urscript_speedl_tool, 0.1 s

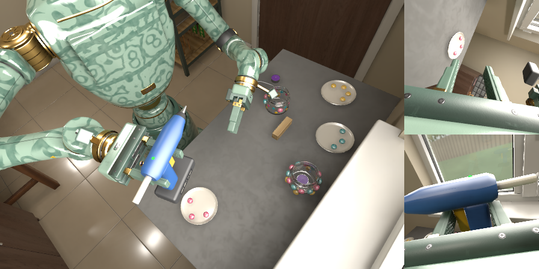R -128 420 194, 93 -1 -38, -38 0 -93, 50. L -11 653 414, -35 44 -83, -14 -90 -42, 44. Base. Camera 1625, -13 84 52, 99 16 0

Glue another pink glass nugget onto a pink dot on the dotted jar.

speedl(in_tool([0.000, 0.000, 0.000, 0.00, 0.00, 0.00]), a=5) # right
rq_move(143) # right
speedl(in_tool([-0.009, 0.108, 0.241, 0.57, -0.11, 1.39]), a=5) # left
rq_move(153) # left
set_base([0.000, 0.000, 0.00])
